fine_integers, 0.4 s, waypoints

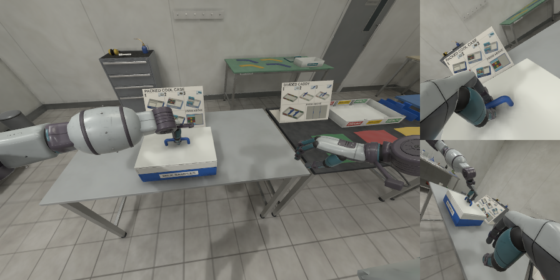R 455 -425 242, 27 22 -94, 74 58 35, 26, tips 21 35 154, 30 81 154, 6 81 154. L 720 95 157, 2 0 -100, -100 -8 -2, 0, tips 23 -47 153, 30 -64 155, 6 -64 152. Base. Head -7 44. Camera 161 -10 685, 71 -9 -69, -12 -99 0
45501,-42454,24238,12958,26490,4773,2552,2146,3494,15372,2985,8115,15425,603,8056,15448,71988,9470,15742,-22973,21270,-197,0,2292,-4675,15253,2979,-6367,15452,645,-6375,15217,0,0,0,-1242,7683

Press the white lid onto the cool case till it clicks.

45558,-42463,24184,12965,26497,4769,2588,2145,3468,15327,2974,8158,15417,611,8121,15398,72038,9452,14067,-22982,21280,-144,0,2249,-5919,14817,2896,-5478,15133,646,-6440,15299,-5,4,-3,-1230,7679
